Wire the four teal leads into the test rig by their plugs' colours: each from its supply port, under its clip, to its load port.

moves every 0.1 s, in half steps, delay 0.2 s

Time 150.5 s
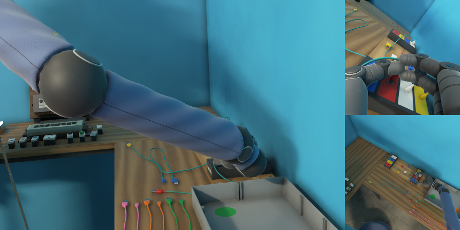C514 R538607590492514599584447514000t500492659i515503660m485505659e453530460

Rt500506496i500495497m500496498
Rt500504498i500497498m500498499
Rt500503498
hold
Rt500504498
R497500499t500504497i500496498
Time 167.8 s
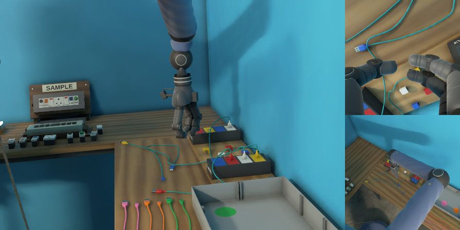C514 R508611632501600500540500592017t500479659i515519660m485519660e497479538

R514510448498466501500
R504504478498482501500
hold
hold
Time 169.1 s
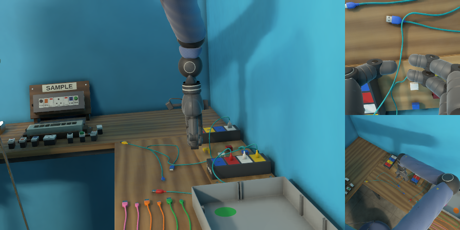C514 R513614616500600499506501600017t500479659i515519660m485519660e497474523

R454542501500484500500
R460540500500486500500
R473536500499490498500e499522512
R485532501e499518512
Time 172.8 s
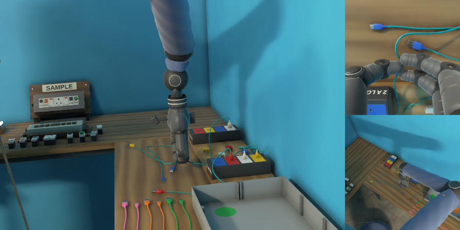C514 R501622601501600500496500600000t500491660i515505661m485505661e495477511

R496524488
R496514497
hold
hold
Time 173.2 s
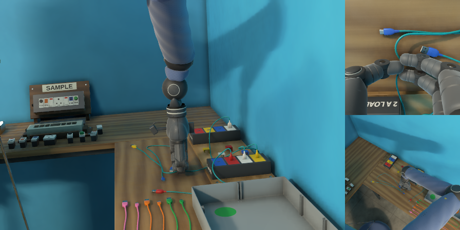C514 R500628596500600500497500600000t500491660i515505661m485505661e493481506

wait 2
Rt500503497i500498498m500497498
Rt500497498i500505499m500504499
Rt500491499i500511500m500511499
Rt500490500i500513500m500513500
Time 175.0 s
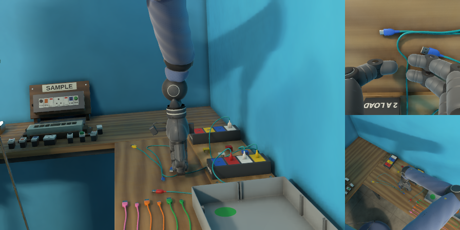C514 R500627596500600500497500600015t500480659i515518660m485518660e493481506

R496452506
R495450512
R496458518500518500500
R497472524500544500500
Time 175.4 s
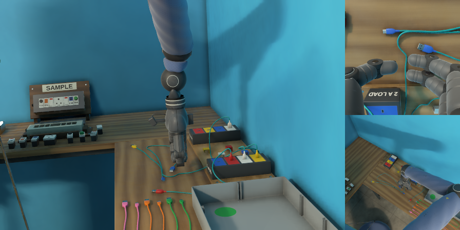C514 R500619597501600500497500600015t500480659i515518660m485518660e493476505

R495486525500564500500e502514513
R494492523500574500500e501520511
R493496522500576500500e499528507
R492498520500576500500e498530505
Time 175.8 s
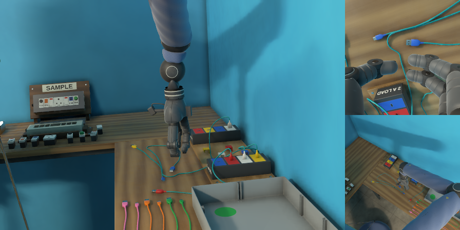C514 R499615601501600500525500597015t500480659i515518660m485518660e494475507

R495498521500576500500e499524507
R495498521499574498500
R495500521501574497500
R494500519502572499500
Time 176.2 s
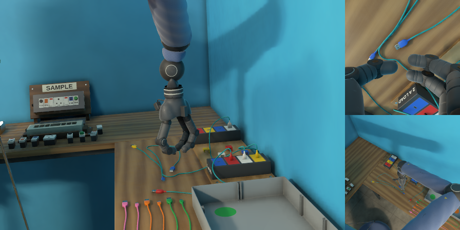C514 R498614605500600499577500563015t500480659i515518660m485518660e494480508

R494500514500560500500e498520505
R497498511500540500500
R497498508499522498500
hold
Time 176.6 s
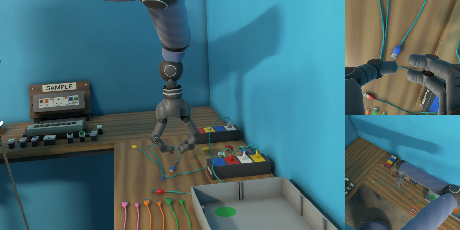C514 R498615608500600500597500525015t500480659i515518660m485518660e493486510

R496498502500502500500
hold
hold
hold
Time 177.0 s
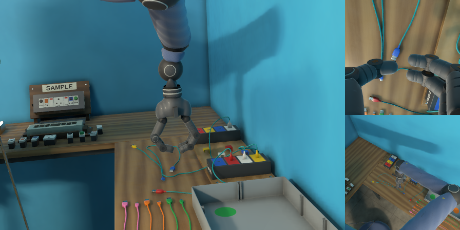C514 R498615609500600499599500515015t500480659i515518660m485518660e493486511

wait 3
R493516517t500499500i500501500m500502500
R490536532499500503500
R489546539498500505500i500501500
R491542536500502504500t500499500
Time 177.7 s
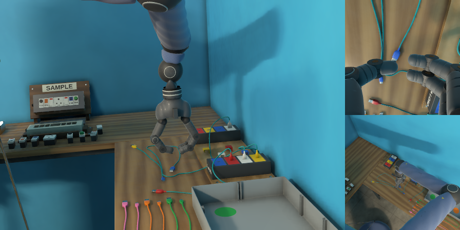C514 R497617611500600500599500515016t500480659i515519660m485519660e493487512

R491540522e498526528
R495536507500500500500
R498528501
R497520499
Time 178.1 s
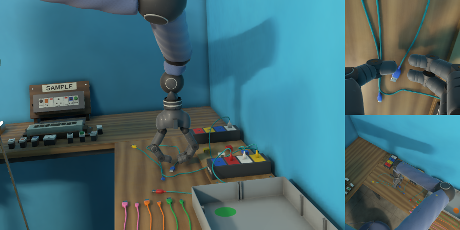C514 R495627617496600499599504514018t500479659i515519660m485520660e493494520

R498508501
R496504502
Ri500501501
hold
R496502502i500502502
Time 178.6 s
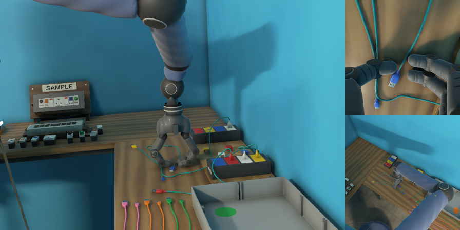C514 R496630617497600499599503514018t500479658i515519659m485519659e493497521

hold
R496500502t500504500i500498502m500497501
Rt500505500i500496501m500496501
Rt500505500
Rt500504500i500496500m500495500
Rt500503500i500496500m500495500
Rt500503500i500496501
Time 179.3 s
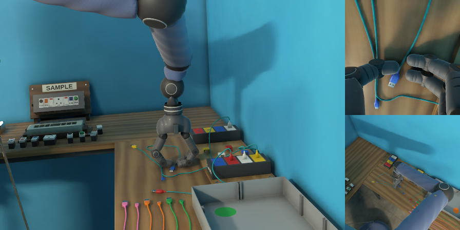C514 R496630617497600499599503514010t500483658i515516659m485516660e493497521

Rt500503500i500496501m500496501
Rt500504500i500496501m500496501
Rt500504500i500496501m500496501
Rt500504500i500496500m500499500
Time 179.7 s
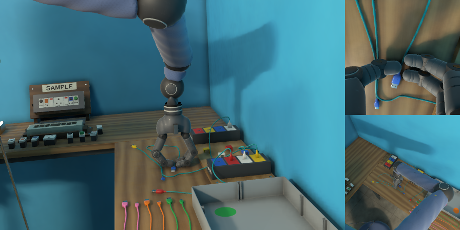C514 R496630617497600499599503514002t500487659i515511659m485511660e493497521

Rt500505500i500495500m500501500
Ri500495500
Rt500505500i500495500
Rt500501499i500499500m500498500
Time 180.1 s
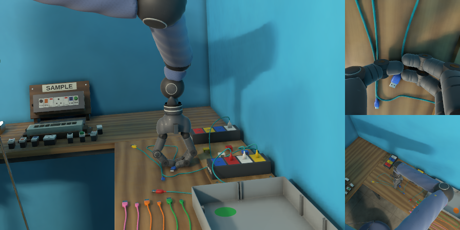C514 R496630617497600499599503514000t500490659i515508660m485509660e493497521

Rt500503498i500498499m500496499
Rt500503497i500497498
hold
hold
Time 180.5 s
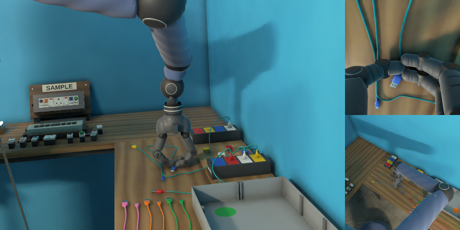C514 R496630617497600499599503514000t500492659i515506660m485509660e493497521

Rm500498499
R496496502t500504497m500497498
R496492502t500505497i500496498
R496484502t500504498i500497499
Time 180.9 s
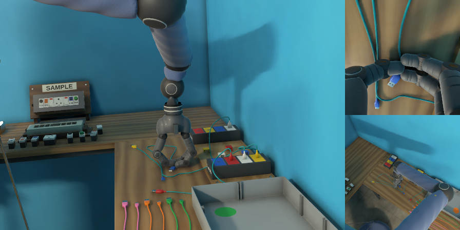C514 R496630617497600499599503514000t500492659i515506660m485508660e493497521

R498474501t500503499i500498499m500499500
R498468501t500502499
R496466502i500498499
R496472502
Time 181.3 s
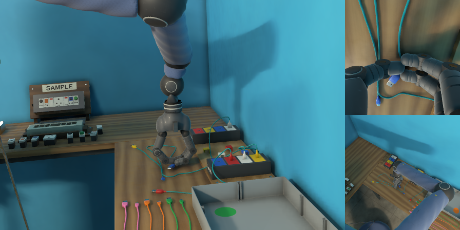C514 R496628617497600499599503514000t500492659i515506660m485507659e493495520

R498484501
hold
hold
hold
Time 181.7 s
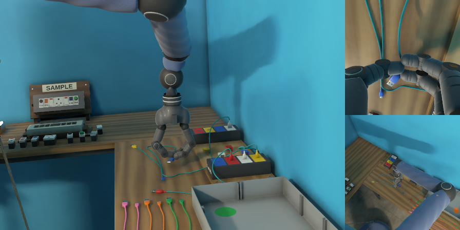C514 R495623617497600499599503514000t500492659i515506660m485508660e494493519

hold
hold
hold
hold
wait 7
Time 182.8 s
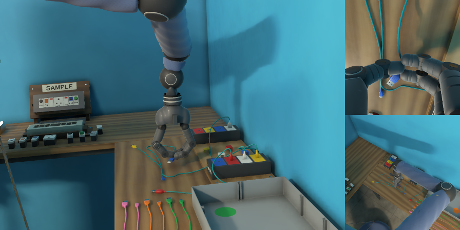C514 R495623617497600499599504514000t500492659i515506660m485507660e494493519

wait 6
R499494503
R499474503t500503498i500497499m500498499e504484503
R501450506503500501500e504468487
R507422514521496501500e495468437
R515402524538492501500t500504497i500496498m500498499e483472392
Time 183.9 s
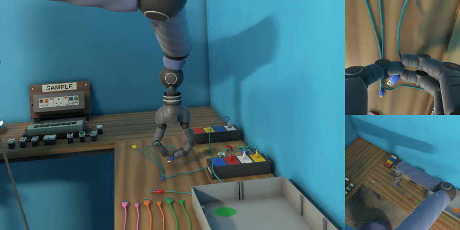C514 R496621617497600499599503514000t500492659i515506660m485507660e494491519

R528400537549490500500t500505497m500497499e474482379
R539412554553488498500t500506496i500495497m500496498
R551432573553488498500t500507496
R557454585553490498500t500508495i500494496m500495497
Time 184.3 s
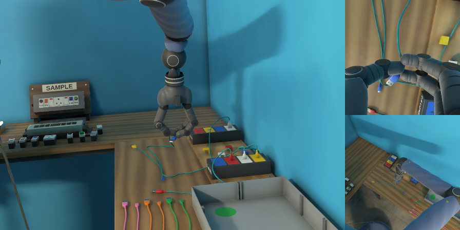C514 R499603623496598521598500519000t500492659i515506660m485507659e491485502

R564474591554490495500i500493496e476554463
R564490591554492492500e477566478
R565498592556492491500e478582496
R565502592556494491500e479592511
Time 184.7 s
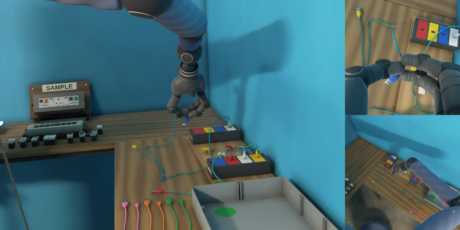C514 R509592638495586550596491525000t500493659i515506660m485506659e487491492

R567502591555494490500e481596528
R566500594555496490500e480598544
R564496593554498488500e481598559
R557494585550498488500
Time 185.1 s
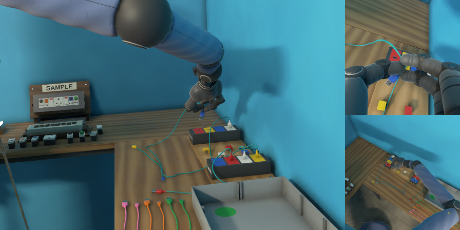C514 R523591658495562578594477525000t500493659i515506660m485506659e484507495

R542494564538500492500
R526496543526502493500
R513496520514502497500
hold
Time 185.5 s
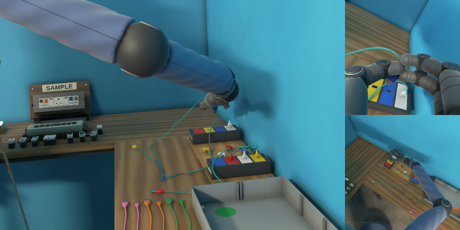C514 R537589677494529596591463517000t500493659i515506660m485506659e481523508

R498496501502502499500t500506496i500495497m500497498
Rt500504497i500496498m500498499
hold
R498502501503498496500
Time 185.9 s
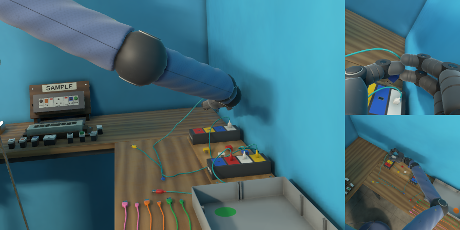C514 R539589680495523597591461514000t500493659i515506660m485506659e480527511

R495524496512488487500
R494546488519478477500
R493554486521478476500
R492550493519480479500t500505497
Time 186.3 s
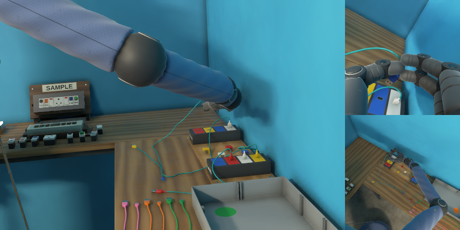C514 R539591680493520598589456515000t500492659i515506660m485506659e480528512

R494536501512488487500t500504497
R497522508t500505497
R496512506t500504497
R497504504
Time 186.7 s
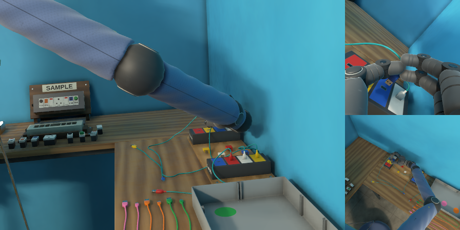C514 R538601677482509598579442520000t500492659i515506660m485506659e478535521

hold
hold
hold
R497500499501498497500
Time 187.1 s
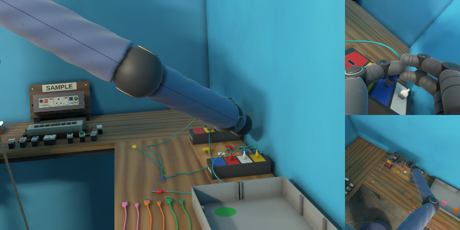C514 R538603678482509598579442520000t500492659i515506660m485506659e477536523

R499502498504496498500
R499504498
hold
R496498502
hold
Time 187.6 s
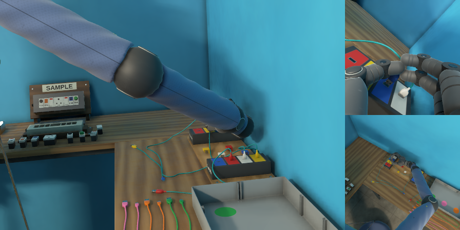C514 R538604678480507598578441520000t500492659i515506660m485506659e477537525

hold
R497498504
R497500504
R498502501
R498502501
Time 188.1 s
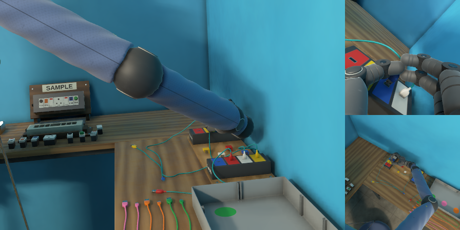C514 R538604678480507598578441520000t500492659i515506660m485506659e477537525

R496502502
R496502502
hold
hold
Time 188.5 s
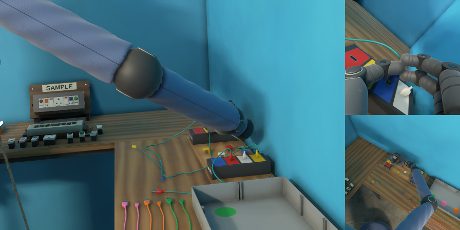C514 R538605678480507598578441520000t500492659i515506660m485506659e477537526

hold
R498500501497500499500t500505497i500495498
R497502499490500498500m500497498
R497504499482500496500
R496506497478500496500t500505496e525452496
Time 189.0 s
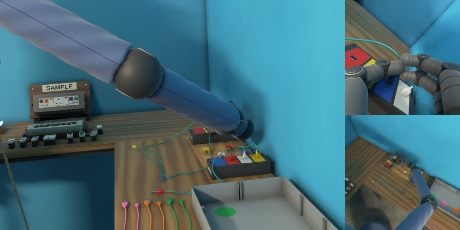C514 R538606678480508598578441521000t500492659i515506660m485507660e477537526

R496508497478500496500t500506495i500494497m500495497
R497510495478500496500t500507495i500493497m500493497
R495514496479500495500t500508495i500493496m500492496
R495518496486500498500t500509494i500492495m500491495
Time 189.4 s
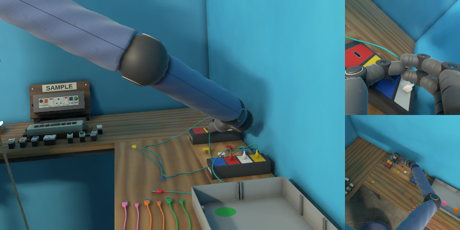C514 R538607678481522596576442528000t500493658i515506660m485508660e481528524

R492528497t500510493i500491495m500490494
R492534497t500510493m500489494
R493534499i500490495
R496534500498500501500
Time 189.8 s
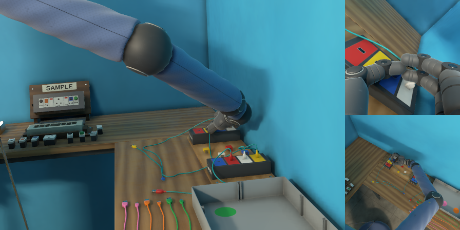C514 R538610677481531593575443534000t500494658i515506660m485510661e484524524

R496534502i500489494m500487494
R494534501
R490534498
R490532494
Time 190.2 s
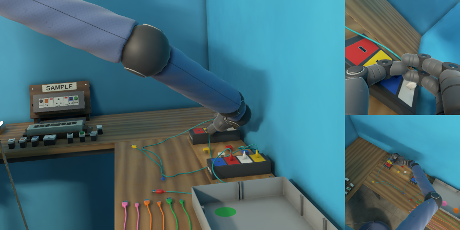C514 R538610677481530593574442534000t500496658i515507660m485511660e483525525

R493532490
R496532493
R499532494
R496532497
